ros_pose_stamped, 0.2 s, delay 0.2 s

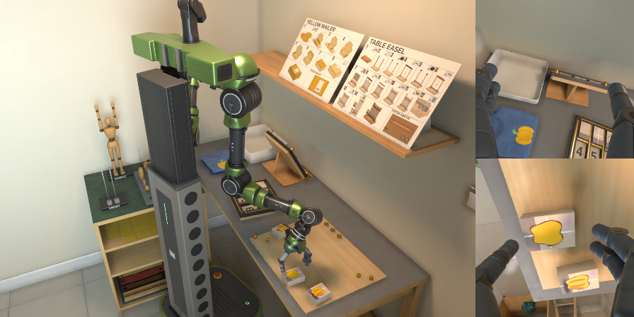R 110 -493 80, 3 -2 -100, 95 -32 3, 86, tips 0 -53 145, 12 51 146, -12 50 147. L 475 323 516, 81 -18 -55, -14 -98 11, 126, tips 0 75 145, 12 -74 147, -12 -74 147. Base. Camera -790 -1274 1268, 54 67 -50, 77 -64 -3
right_pose: {position: {x: 0.1101, y: -0.4929, z: 0.0799}, orientation: {x: 0.813, y: 0.582, z: 0.005, w: 0.015}}
right_gripper: {position: 0.0865}
right_thumb: {thumb_x: 0.0000, thumb_y: -0.0528, thumb_z: 0.1454}
right_index: {index_x: 0.0115, index_y: 0.0511, index_z: 0.1462}
right_middle: {middle_x: -0.0115, middle_y: 0.0505, middle_z: 0.1471}
left_pose: {position: {x: 0.4745, y: 0.3229, z: 0.5163}, orientation: {x: 0.880, y: -0.038, z: 0.467, w: 0.083}}
left_gripper: {position: 0.1261}
left_thumb: {thumb_x: 0.0000, thumb_y: 0.0752, thumb_z: 0.1454}
left_index: {index_x: 0.0115, index_y: -0.0741, index_z: 0.1465}
left_middle: {middle_x: -0.0115, middle_y: -0.0741, middle_z: 0.1465}
base: {forward: 0.0000, left: 0.0000, turn_left: 0.000}

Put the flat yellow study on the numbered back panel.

right_pose: {position: {x: 0.1024, y: -0.4950, z: 0.0766}, orientation: {x: 0.809, y: 0.588, z: 0.000, w: 0.002}}
right_gripper: {position: 0.0872}
right_thumb: {thumb_x: 0.0000, thumb_y: -0.0532, thumb_z: 0.1453}
right_index: {index_x: 0.0115, index_y: 0.0505, index_z: 0.1462}
right_middle: {middle_x: -0.0115, middle_y: 0.0508, middle_z: 0.1470}
left_pose: {position: {x: 0.4745, y: 0.3229, z: 0.5162}, orientation: {x: 0.879, y: -0.038, z: 0.467, w: 0.082}}
base: {forward: 0.0001, left: 0.0000, turn_left: 0.000}
